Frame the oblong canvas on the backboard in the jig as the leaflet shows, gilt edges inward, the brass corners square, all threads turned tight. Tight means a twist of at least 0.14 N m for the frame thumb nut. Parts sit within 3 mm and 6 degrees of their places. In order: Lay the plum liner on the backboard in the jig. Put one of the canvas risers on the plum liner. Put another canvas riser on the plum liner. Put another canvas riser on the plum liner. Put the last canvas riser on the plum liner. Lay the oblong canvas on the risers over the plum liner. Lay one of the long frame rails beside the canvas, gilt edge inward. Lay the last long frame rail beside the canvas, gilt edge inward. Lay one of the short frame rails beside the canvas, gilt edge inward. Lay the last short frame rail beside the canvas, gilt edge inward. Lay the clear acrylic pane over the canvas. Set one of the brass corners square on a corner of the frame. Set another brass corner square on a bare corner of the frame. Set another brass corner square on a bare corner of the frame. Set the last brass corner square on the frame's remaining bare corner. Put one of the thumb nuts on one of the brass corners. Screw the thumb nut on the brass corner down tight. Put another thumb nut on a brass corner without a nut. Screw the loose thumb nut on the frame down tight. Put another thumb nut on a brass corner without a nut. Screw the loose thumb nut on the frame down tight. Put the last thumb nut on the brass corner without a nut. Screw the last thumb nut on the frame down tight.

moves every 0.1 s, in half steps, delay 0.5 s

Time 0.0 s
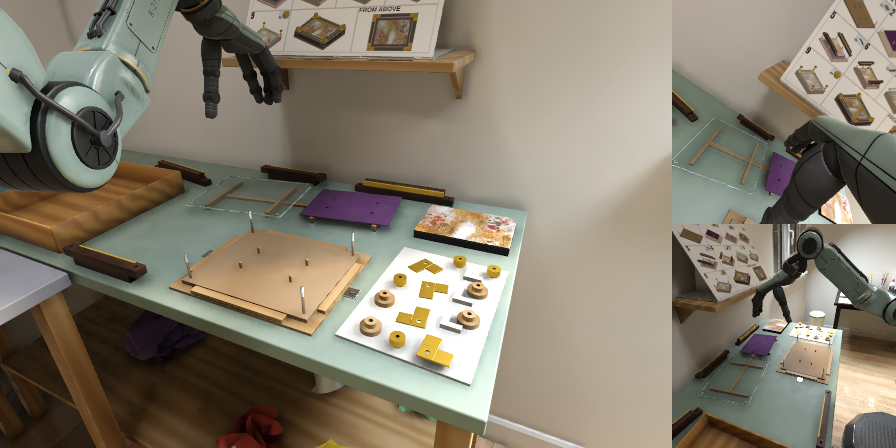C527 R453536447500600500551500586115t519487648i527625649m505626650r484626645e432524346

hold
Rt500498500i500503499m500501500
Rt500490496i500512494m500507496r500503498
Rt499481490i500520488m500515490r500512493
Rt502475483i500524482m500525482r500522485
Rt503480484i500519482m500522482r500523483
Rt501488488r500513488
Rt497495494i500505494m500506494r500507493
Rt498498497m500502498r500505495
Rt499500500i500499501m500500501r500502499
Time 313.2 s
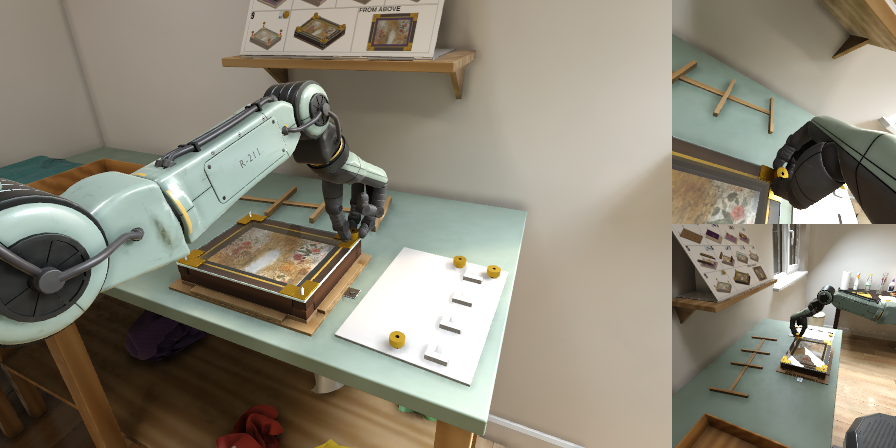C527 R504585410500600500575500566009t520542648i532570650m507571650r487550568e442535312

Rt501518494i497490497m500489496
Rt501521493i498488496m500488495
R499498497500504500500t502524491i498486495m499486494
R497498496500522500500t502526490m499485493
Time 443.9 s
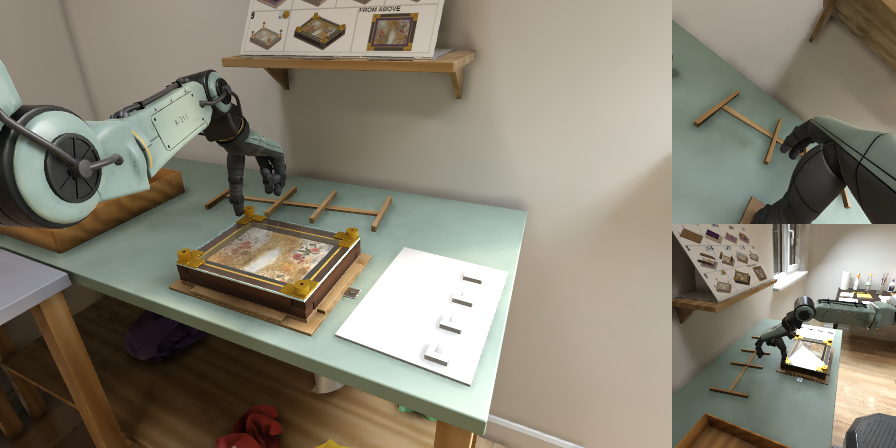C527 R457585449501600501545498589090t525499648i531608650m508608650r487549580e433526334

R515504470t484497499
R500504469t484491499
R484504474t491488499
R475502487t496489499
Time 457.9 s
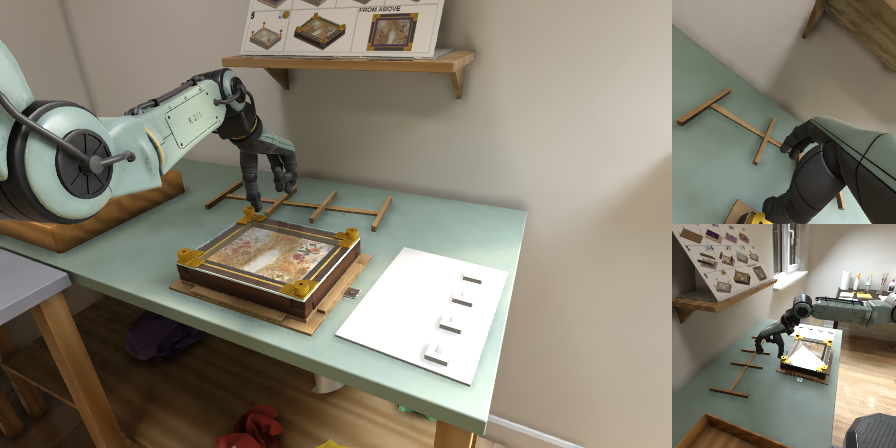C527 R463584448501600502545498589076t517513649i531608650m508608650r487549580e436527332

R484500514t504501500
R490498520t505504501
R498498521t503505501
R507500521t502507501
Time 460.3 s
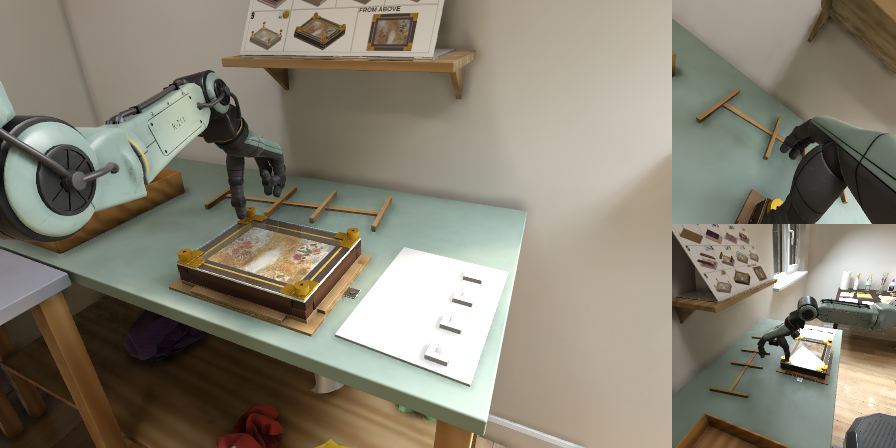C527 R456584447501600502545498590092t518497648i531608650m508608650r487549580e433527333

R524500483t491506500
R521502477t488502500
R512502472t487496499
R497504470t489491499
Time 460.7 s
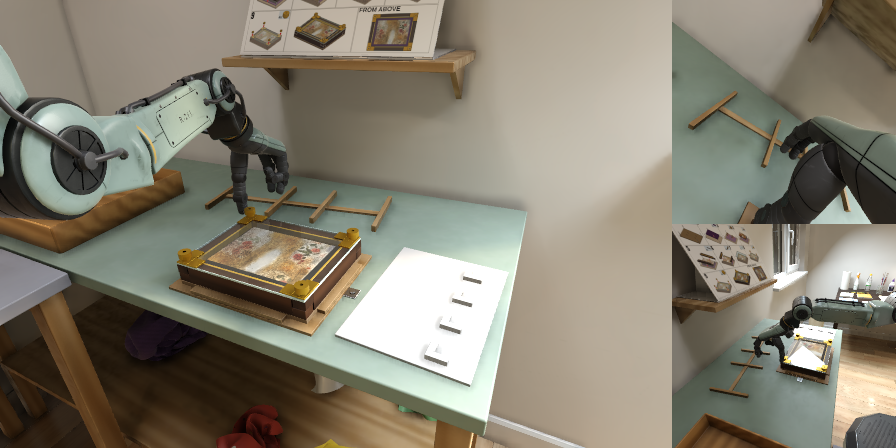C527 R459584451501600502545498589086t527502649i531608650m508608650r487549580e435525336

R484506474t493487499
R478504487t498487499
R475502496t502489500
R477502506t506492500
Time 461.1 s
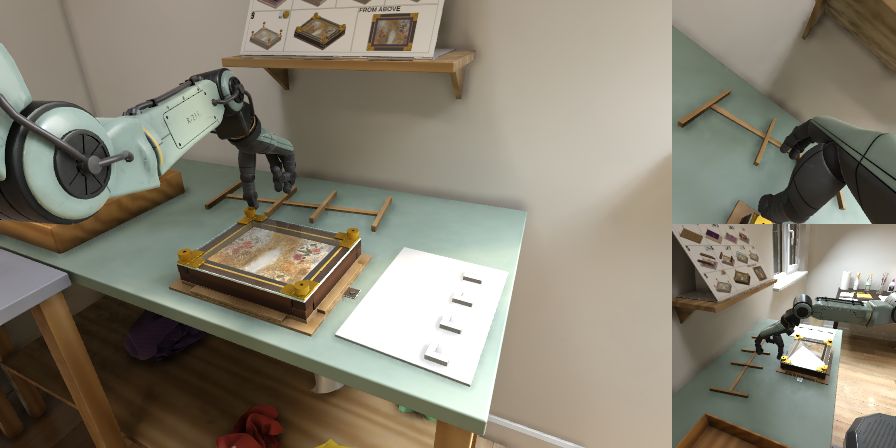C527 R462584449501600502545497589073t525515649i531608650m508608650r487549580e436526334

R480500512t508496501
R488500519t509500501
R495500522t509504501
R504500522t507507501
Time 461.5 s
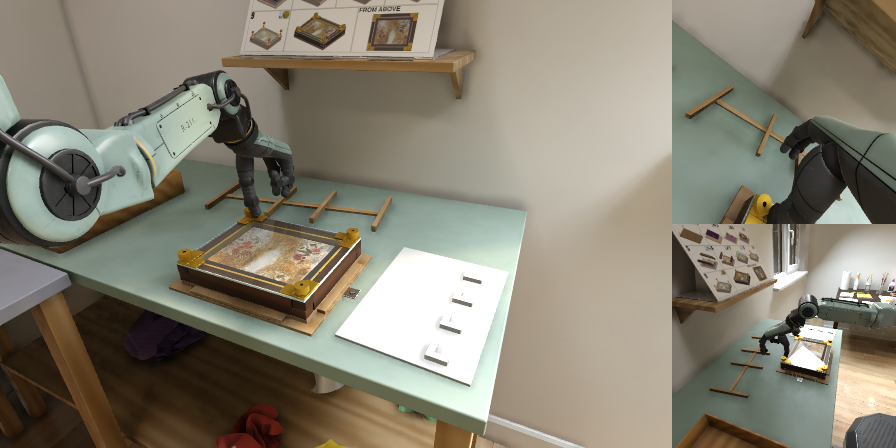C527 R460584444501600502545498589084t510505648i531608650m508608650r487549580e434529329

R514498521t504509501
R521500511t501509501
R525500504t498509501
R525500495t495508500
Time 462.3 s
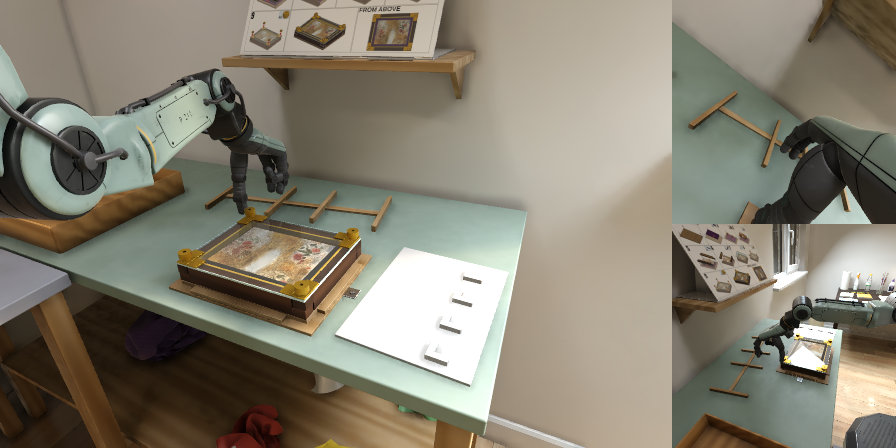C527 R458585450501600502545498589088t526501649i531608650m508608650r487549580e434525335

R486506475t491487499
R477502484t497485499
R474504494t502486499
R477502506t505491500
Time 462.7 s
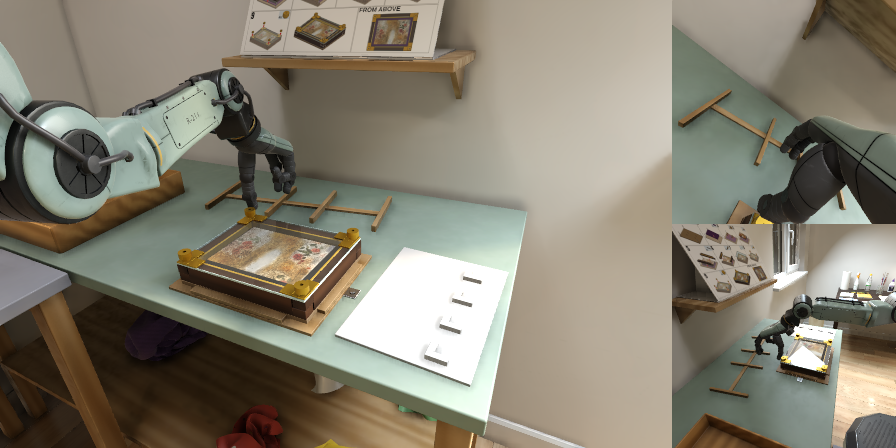C527 R462584448501600502545497589073t524516649i531608650m508608650r487549580e435527333

R480500512t508496500
R488500519t508501501
R497500523t507504501
R501500516t505506501
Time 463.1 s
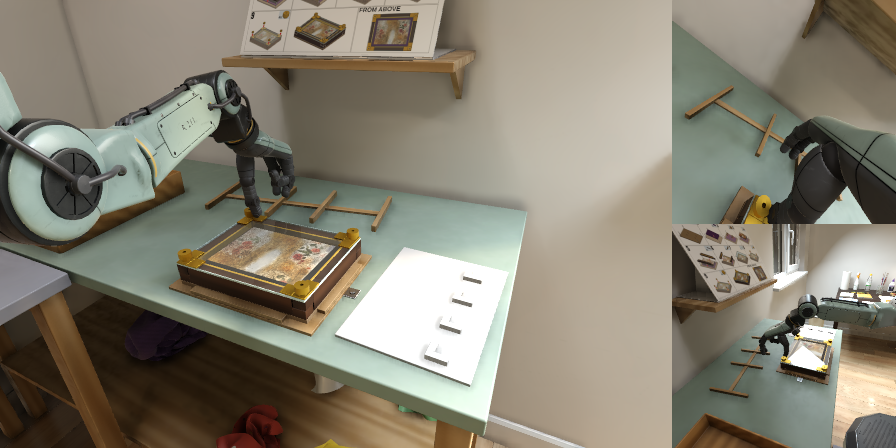C527 R460584444501600502545498589084t510505648i531608650m508608650r487549580e434529329

R503498508t502507501
Rt500507501
Rt499507500
Rt498507500
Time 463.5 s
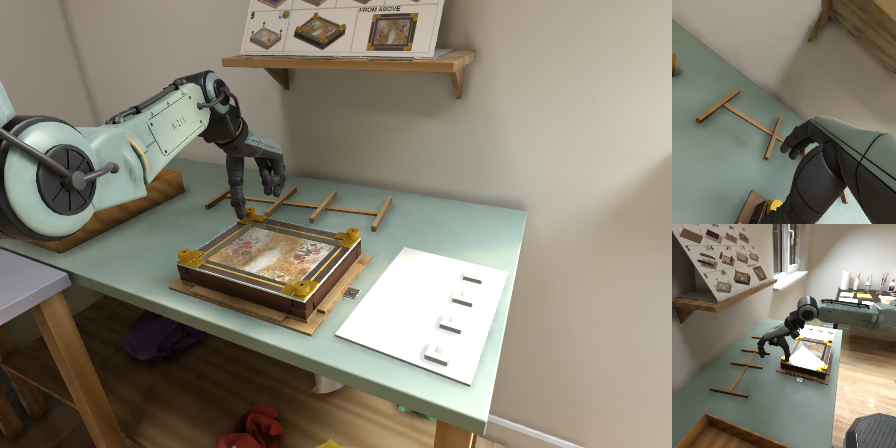C527 R456585447501600502545498590092t518496648i531608650m508608650r487549580e433527333

R504500509t497507500
R512502520t496505500
R524502519t496503500
R530500511t496501500
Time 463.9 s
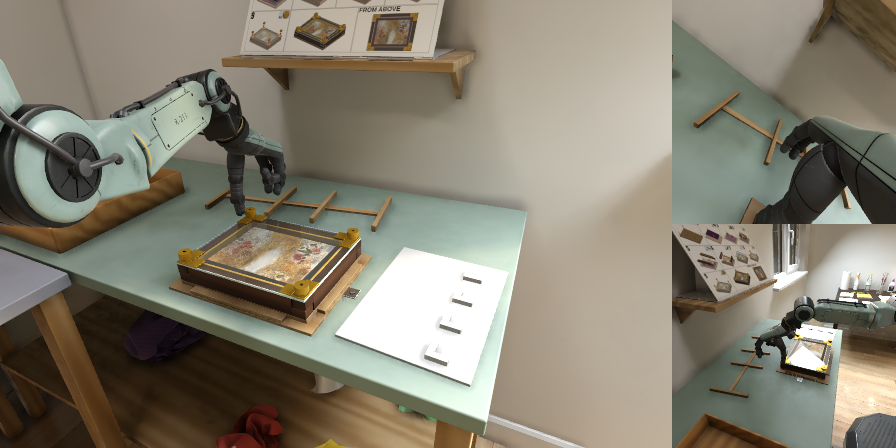C527 R456584449501600502545498589088t523500648i531608650m508608650r487549580e433526334

R531500496t498499500
R530498479t500497500
R517500466t501497500
R505500462
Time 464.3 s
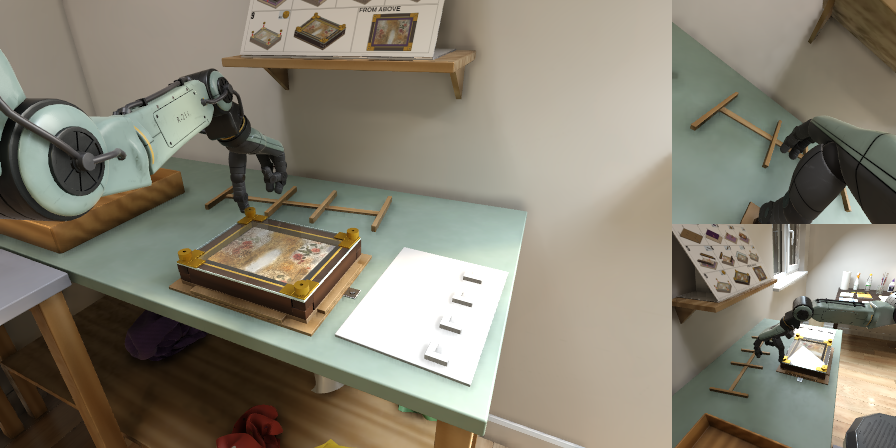C527 R458585452501600502545498589081t521508649i531608650m508608650r487549580e435524337

R500500473
R499500488
hold
hold
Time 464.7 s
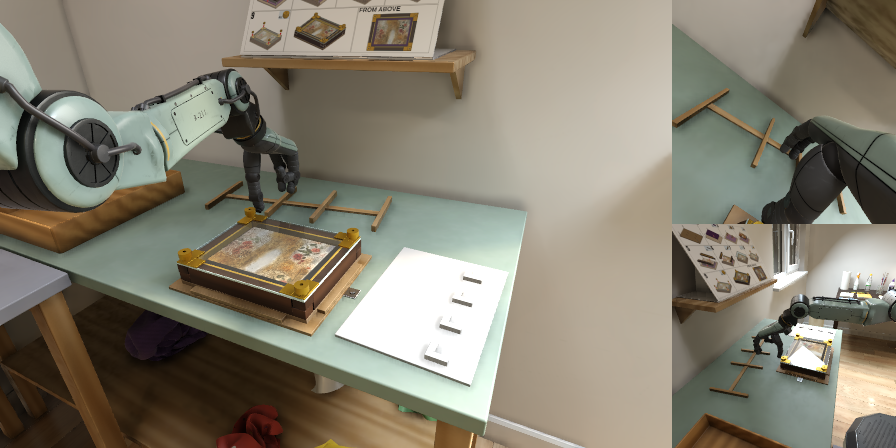C527 R464585450501600502545498589082t519507648i531608650m508608650r487549580e437525336

hold
hold
R487500487499474502500t500503500i500497500m500497500
R474498471497450501500t500507500i500493500m500494500
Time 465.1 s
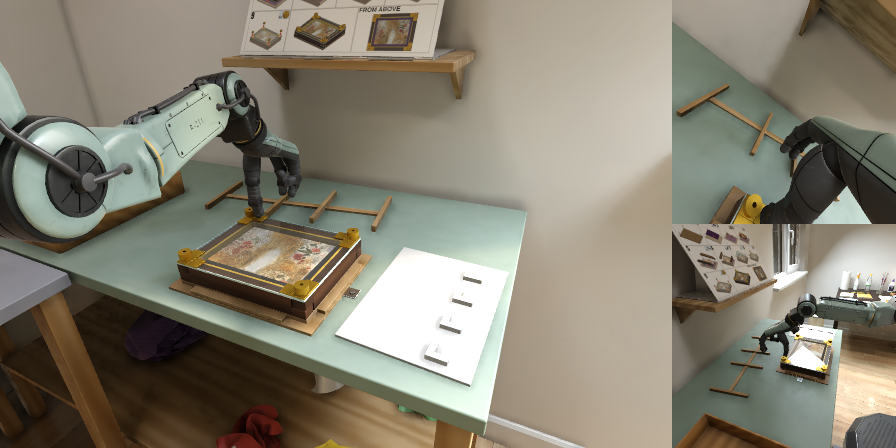C527 R465584445501600502545498589083t519505648i531608650m508608650r487549580e436528330

R473498469500442500500t500510500i500491500m500491500
R473496473499440502500t500511500i500490500m500490500
R473498473497440501500t500511500i500490500m500489500
R472496475497438501500t500510500i500489500m500489500
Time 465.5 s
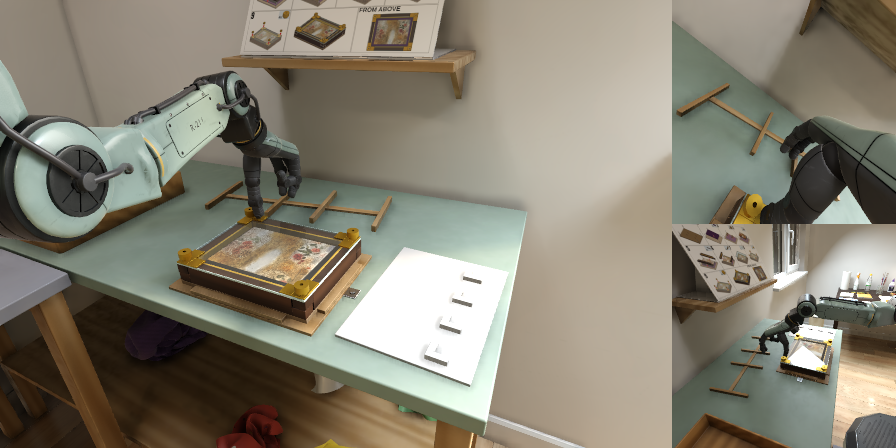C527 R464584444501600502542498591083t519505649i531608650m508608650r487549580e436529329

R480498481499436502500t500509500i500489500m500489500
R495498493499434502500t500509500i500489500m500490500
R502498501499434502500t500507500i500495500m500495500
R503498504499434502500t500502500i500497500m500496500
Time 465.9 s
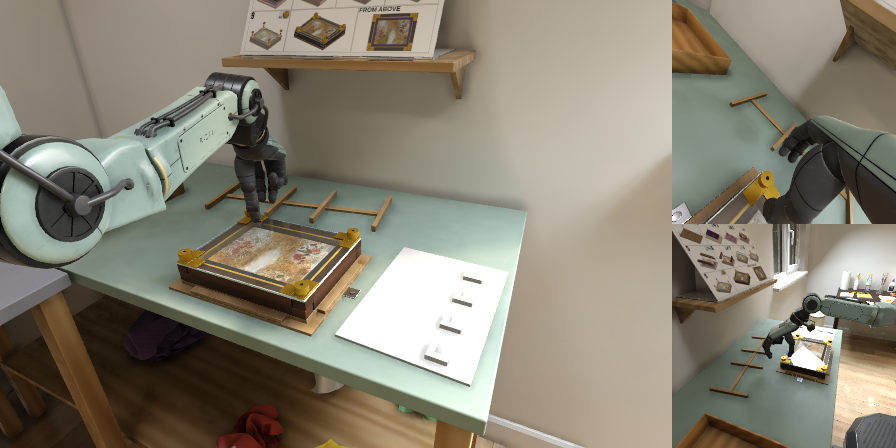C527 R458584438501600501499499600061t520517649i531596650m508597650r487549580e438530325

R504500502499436502500t500498500m500499500
R504498502499436502500t500502499i500497499m500497499r500500499
R499496502499442502500t500501500i500499500m500499500r500499500
R498496504497450501500r500499500
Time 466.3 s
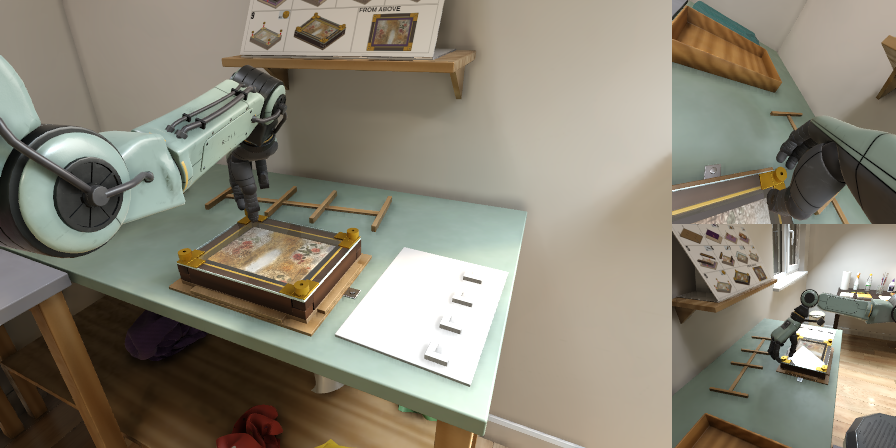C527 R454584435501600500457500590038t520527649i531584650m508585650r487549580e442528328

R496500504498456499500t500504500i500498500m500498500r500500498
R496498503500468500500t500501500i500501500m500500501r500501500
Ri500501500m500501500
R500498500
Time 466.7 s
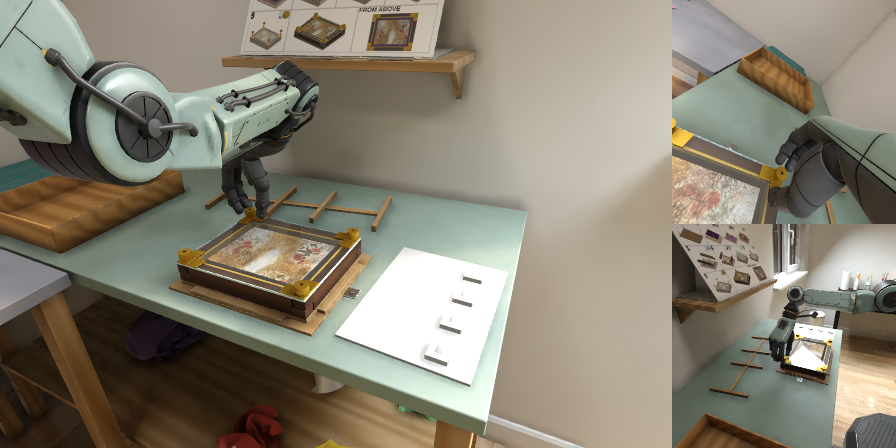C527 R455584435500600501419500559032t520529648i531581650m508581649r487549580e450518342

hold
hold
hold
R500504500t500501500i500499500m500499500
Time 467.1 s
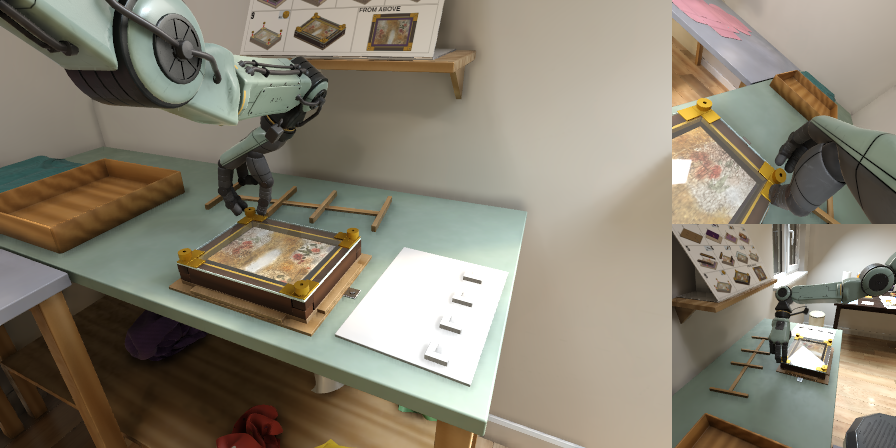C527 R454584436500600500404500529028t520532648i531579650m508579650r487548578e454505354

R501506498t500504500i500496500m500495500
R501504498
Rt500504500i500495500m500495500
Rt500504500i500495500m500495500
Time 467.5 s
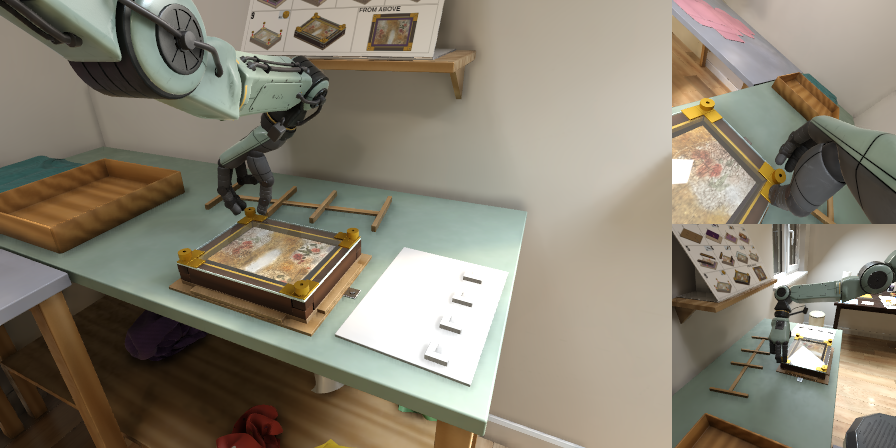C527 R454584436500600500404500529030t520531648i531581650m508581650r487549580e454504355

Ri500495500m500495500
Rt500503500i500495500m500495500
Rt500501500i499500500m499500500
Rt500508498i499497499m499496498r500500499
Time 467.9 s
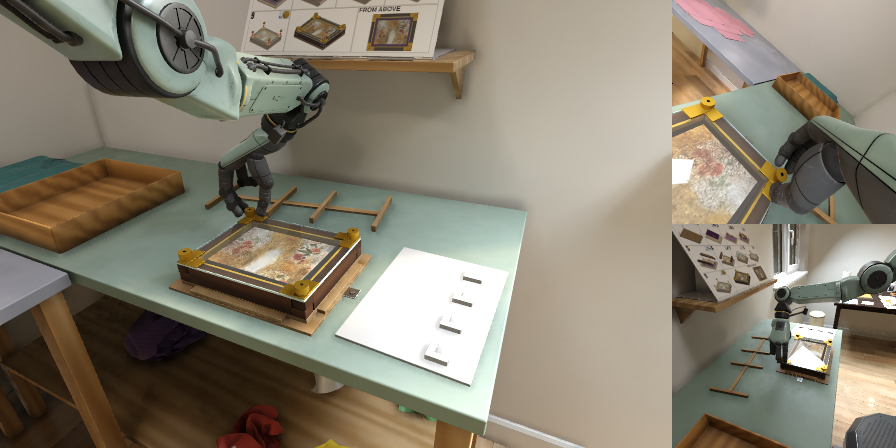C527 R454585436500600500404500529022t520535648i531576650m508576650r487549580e455504355

Rt501517495i499493497m499492496r500500496
Rt502523492i498488496m500489495
R500500500500502500500i498489496r500500496
R502500501500516500500i498488496m500489495r500500497
R503500499500532500500r500500497
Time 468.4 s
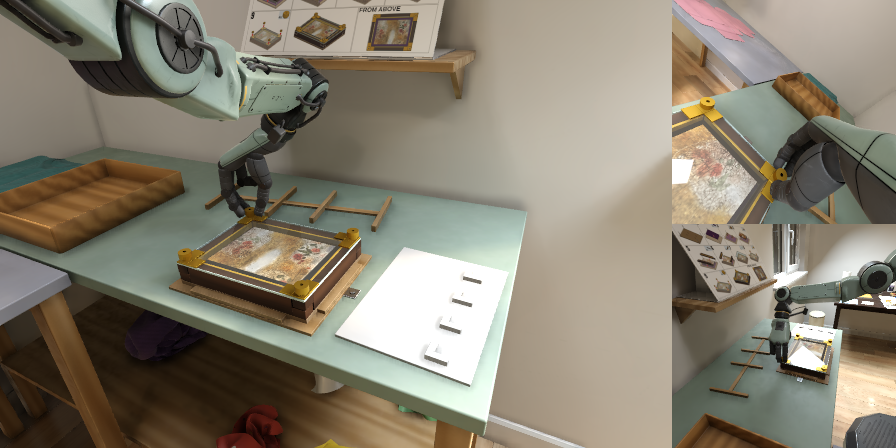C527 R454585436500600500404500529015t520538649i530573650m508572650r487549579e454504355

R504498497500542500500r500501497
R502498496500546500500r500501497
R501500498500548500500
R501498498500548500500t505520493m499488495r500501497
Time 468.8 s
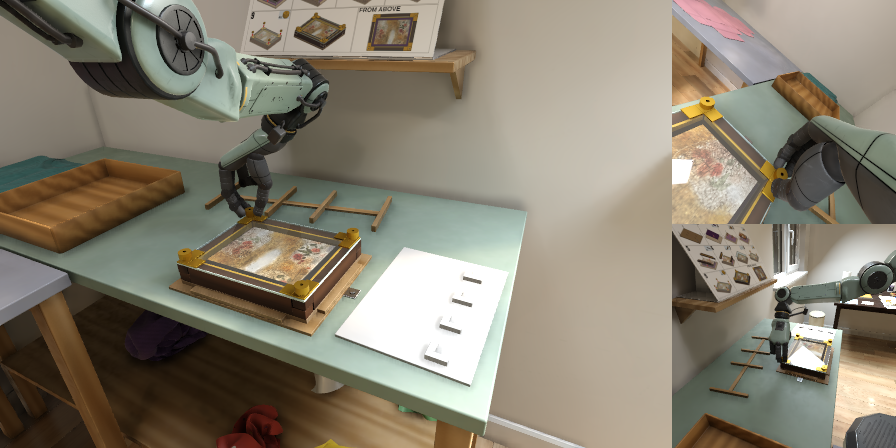C527 R454585436500600500405500531012t520540648i531572650m508571649r487549575e454504355

R501498498501548498500
R501500498501548498500
R501498498503550499500t507520493r500501498
R501498498500550500500t507518494i498491497m499489495
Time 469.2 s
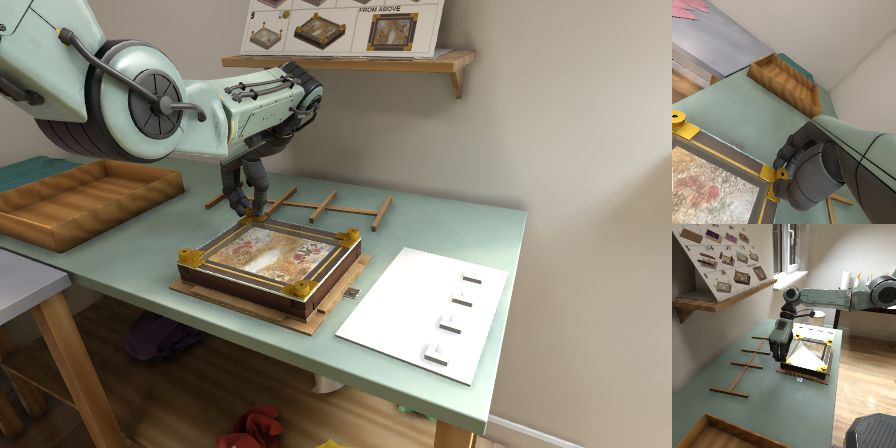C527 R454585435500600499423500563010t517541648i531570649m508572649r487550571e449518341

R501498498500548500500t507520493i498490496m499487494
R501498498501548498500
R500498500501548498500t507516495i497491497m500489496
R501498503501548498500t507518494i497490497m499488495
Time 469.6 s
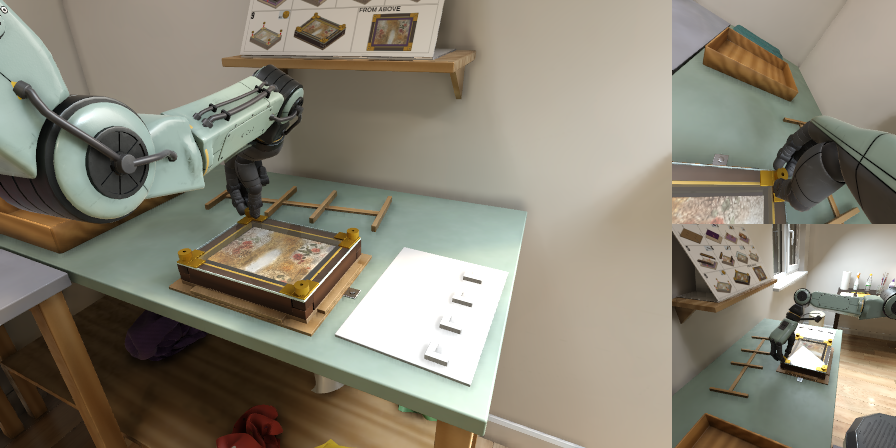C527 R454585435500600500451500587010t517542647i531570649m508572650r487551568e444527331

R501498503501536498500t508520493
hold
R502498501500504500500
hold
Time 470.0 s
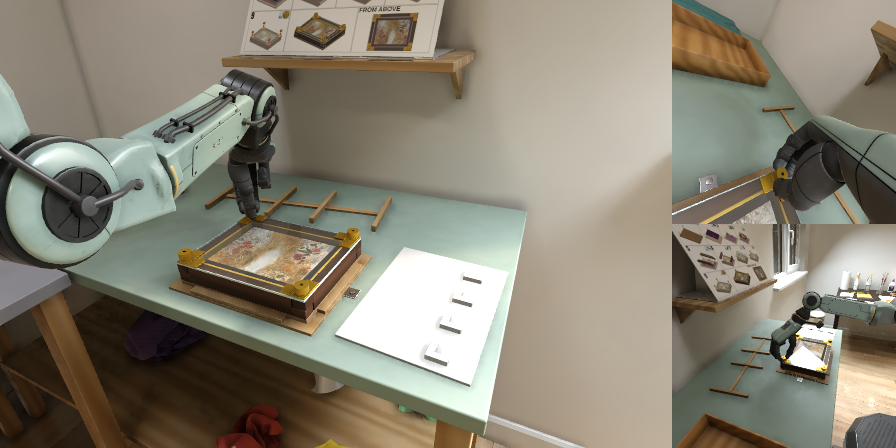C527 R454585435499600500487500599010t517542647i531570649m508572649r487552567e438531324

hold
R501498498500522500500t509522492i497489496m500487494
R501500498500544500500t509524491i497488495
R499500497498550499500m500486493
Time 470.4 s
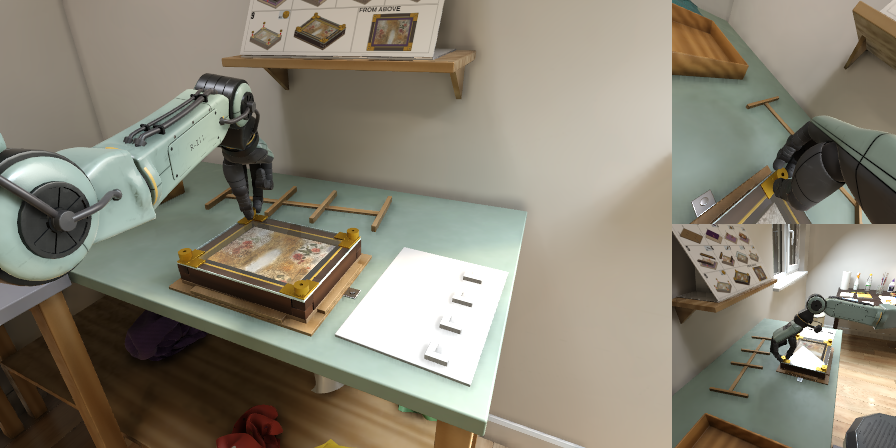C527 R454585435500600500502500600009t517542647i531569650m507571650r487552567e436532322

R499498497498552499500
R499500497500552500500
R499500497500552500500
R501498498498552499500
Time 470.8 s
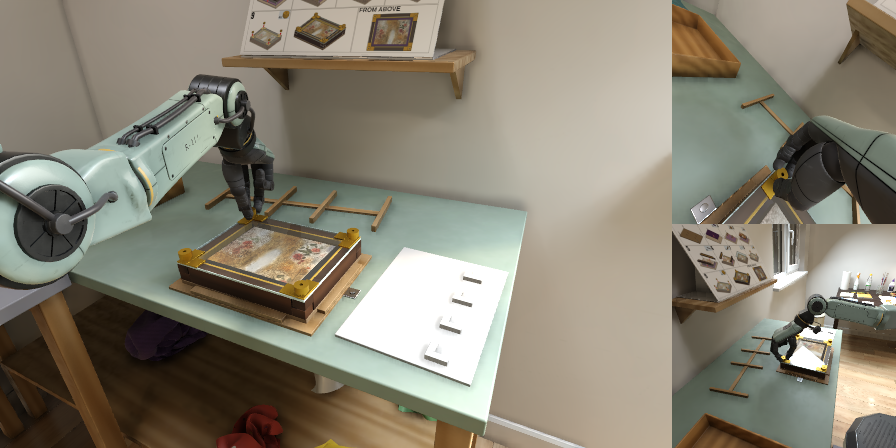C527 R454585435499600500519500598009t517542647i531569650m507571650r487552567e434533321

R503498499498548499500t512524491
R504498500498530499500
R504498497498512499500
R504498497
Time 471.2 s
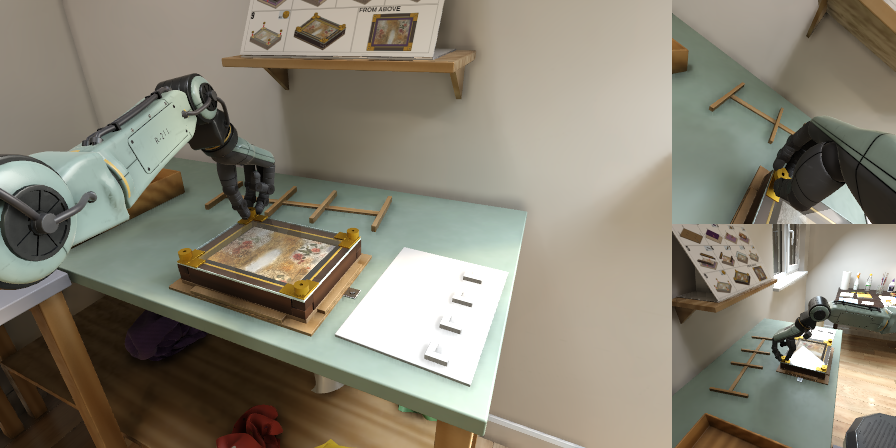C527 R454585435499600501550500586009t516542647i531569649m508572650r487552567e431533321

Rt514525491m499484493
hold
hold
R501500498500500500500
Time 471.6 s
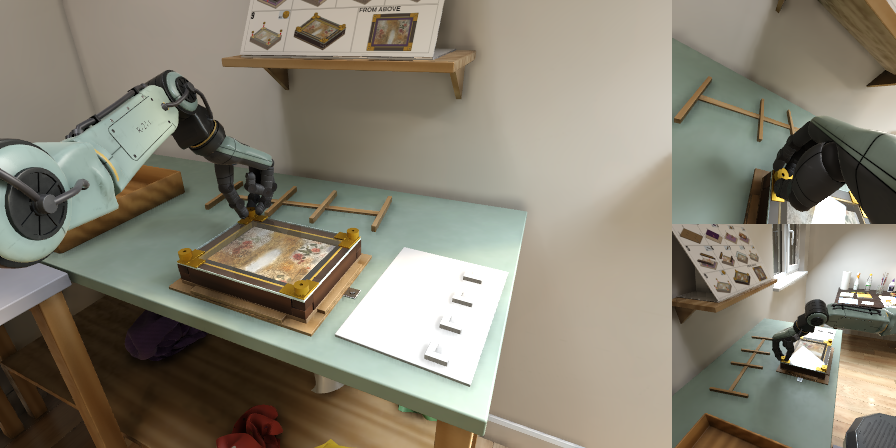C527 R453585436500600500572500569009t515542647i531568649m508572650r487552567e429531325

Rt515525490m498484492
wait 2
Rt510515495i498493497m500490496
R504498497t502502500i500499500m501498500
R505498498t500499500i500501500m501501500
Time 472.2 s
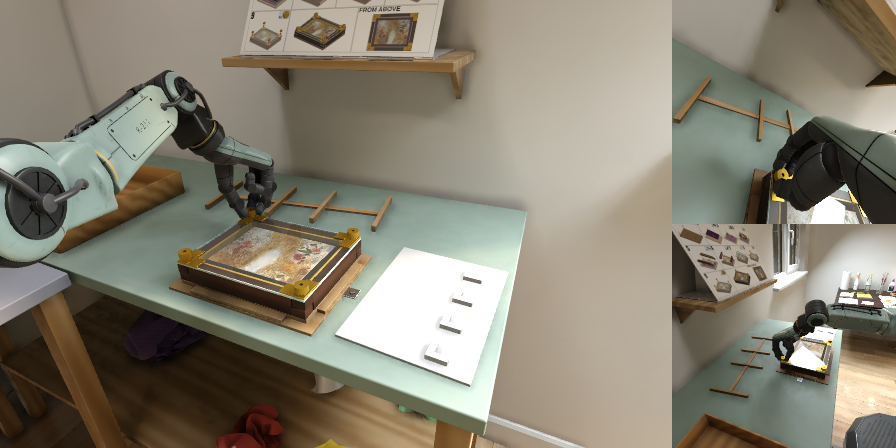C527 R453585436500600501572499570009t516542648i531568649m508572650r487552567e428531325

hold
R504500497497502501500t501500500i500501500m500501500
Ri499501500m500502500
Rt501497499i499503499m500505500
R499502497500500500500t502493500i500509500m500508500r500498505
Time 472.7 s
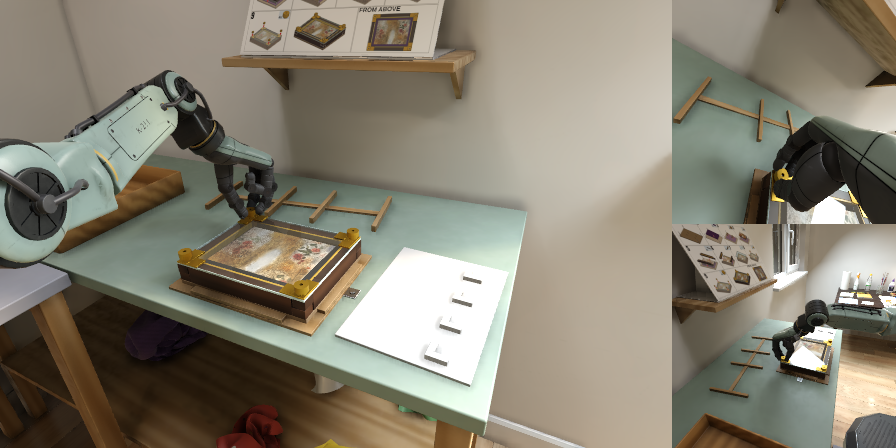C527 R454585436500600501572499570011t515540648i531569649m507573650r487552567e429531325

Rt503488500i500514500m500510500r500497508
Rt503489501i500514501m500510500r500498509
Rt502489500i500511500m501510500r500499507
R500500500t501492500i500508500m501508500
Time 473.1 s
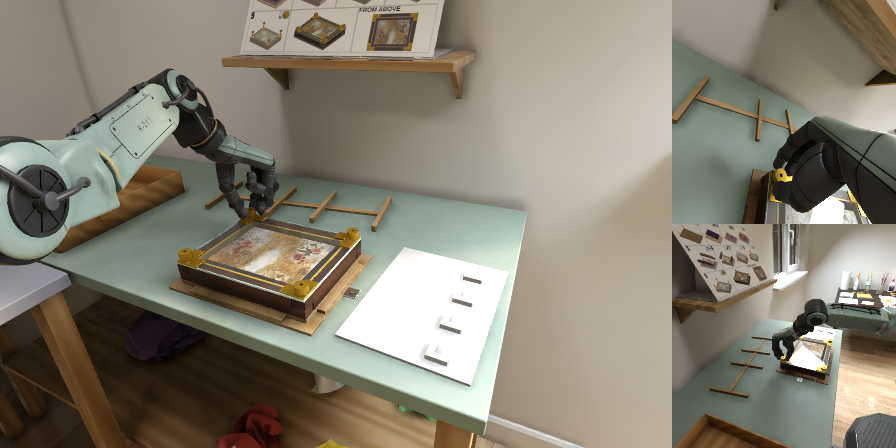C527 R454585436500600500572500569017t516538648i531573649m508575650r487552567e429531326

Rr500500503
hold
hold
hold
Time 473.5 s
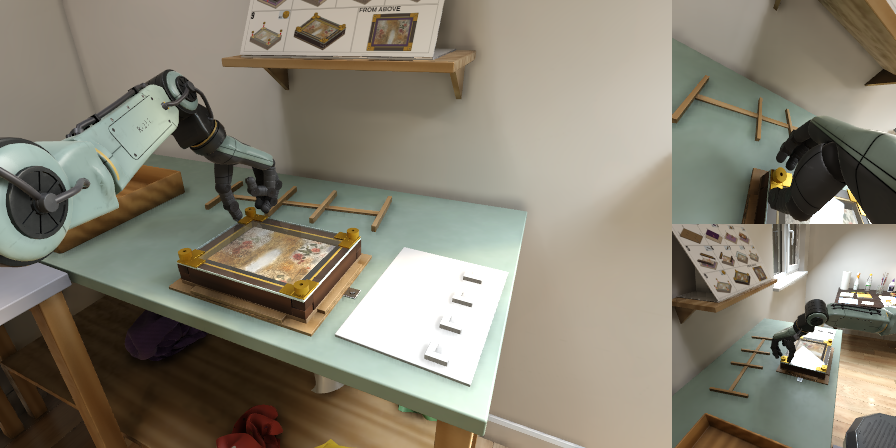C527 R454585435500600500572500569044t519525648i531589650m508588650r487549577e429531326

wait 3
R500498500
R500490500
R498470499500498500500
R490450493500492500500
R477434484500482500500
R465426476500472500500
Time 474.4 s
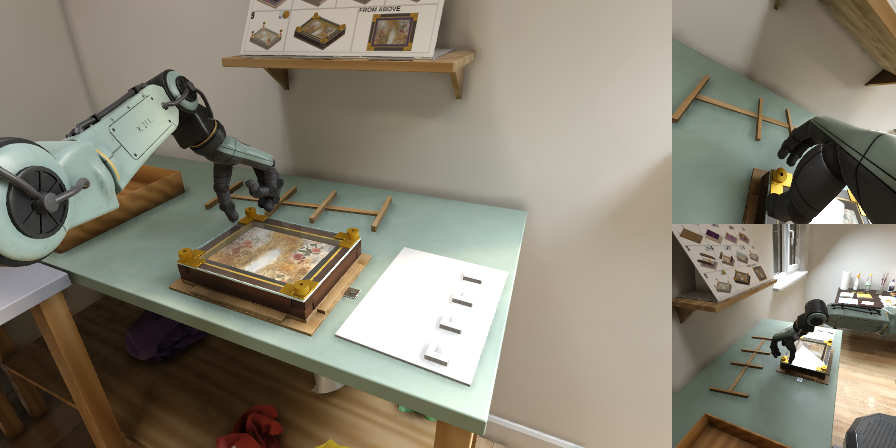C527 R454585435500600500572500569054t519520648i531593650m509593650r487549580e429531326

R458426472500466500500
R460436473497466501500
R467450481497472501500
R478468487499482502500
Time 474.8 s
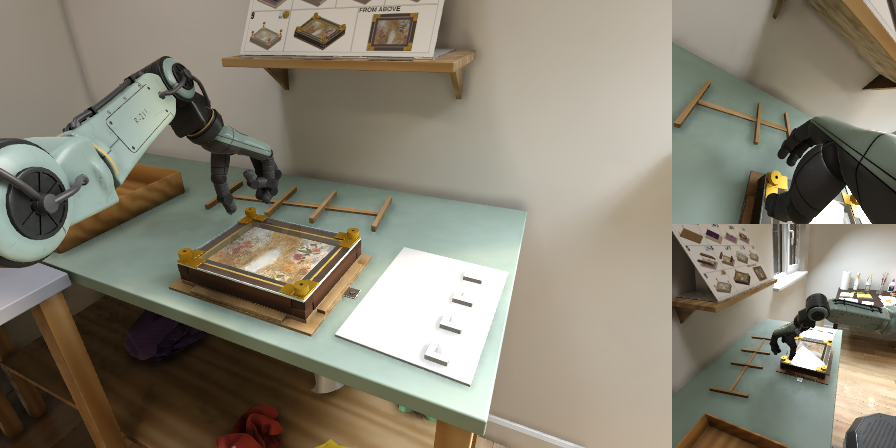C527 R452577434500600500569500572054t519520648i531593650m509593650r487549580e428532324

R489486495499492502500
hold
hold
hold
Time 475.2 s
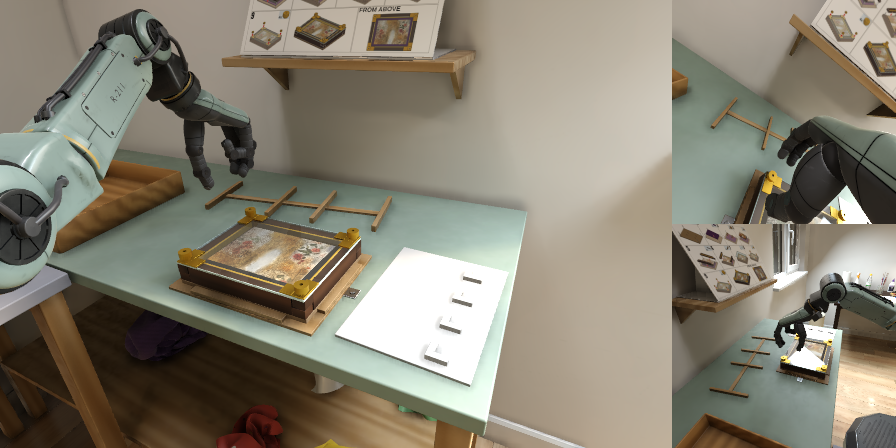C527 R444561429500600500550499587054t519520648i531593650m509593650r487549580e428534319

hold
hold
hold
hold
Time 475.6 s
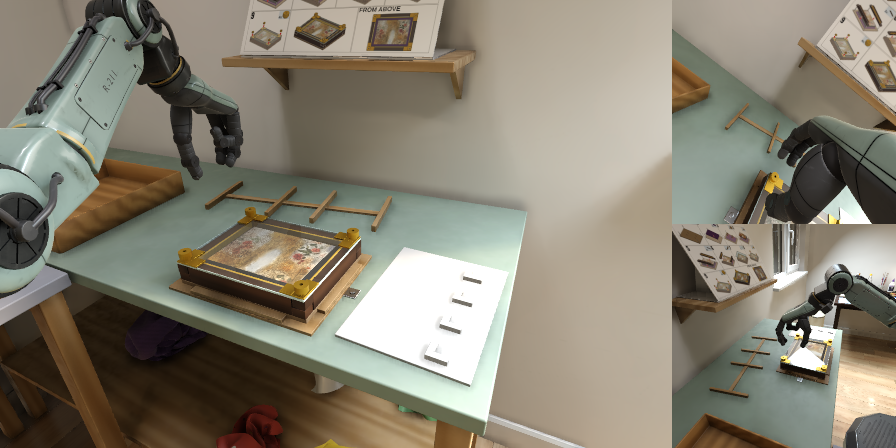C527 R442558428500600500545500589054t519520648i531593650m509593650r487549580e428534319

hold
hold
hold
hold
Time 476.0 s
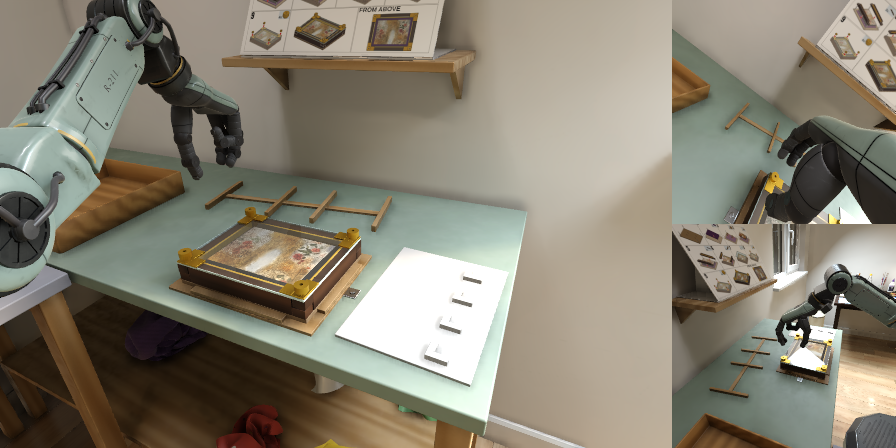C527 R442559428500600500545500589054t519520648i531593650m509593650r487549580e428534319

hold
hold
hold
hold
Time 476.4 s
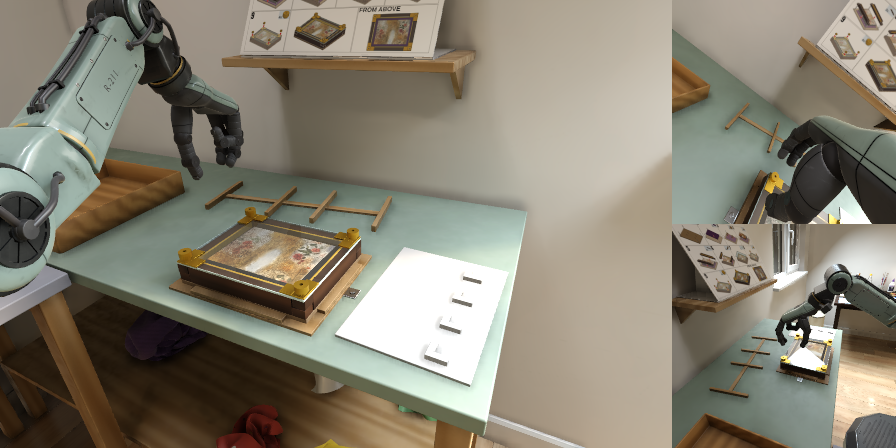C527 R442559428500600500545500589054t519520648i531593650m509593650r487549580e428534319

done
